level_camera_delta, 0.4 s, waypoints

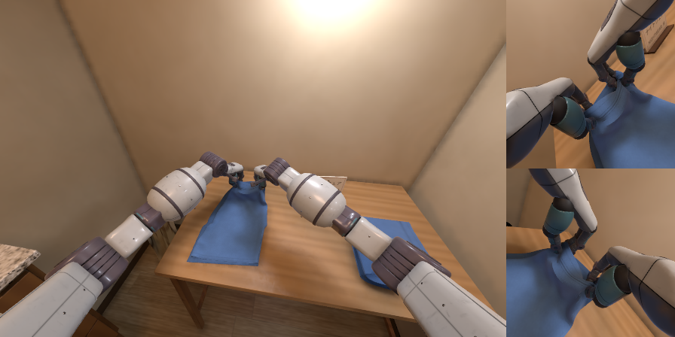R 41 615 705, 2 98 19, -31 -17 94, 0, tips 24 54 150, 32 73 154, 6 67 152. L -88 613 718, -2 99 14, -46 12 -88, 0, tips 24 -55 150, 31 -73 154, 6 -68 153. Base. Head 0 36. Camera 733, 0 58 81, 100 0 0

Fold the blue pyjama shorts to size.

R500485474504499499500t502524489i498478492m500494497 L497485476504501499500t501478490i498522491m500507497 B500500500
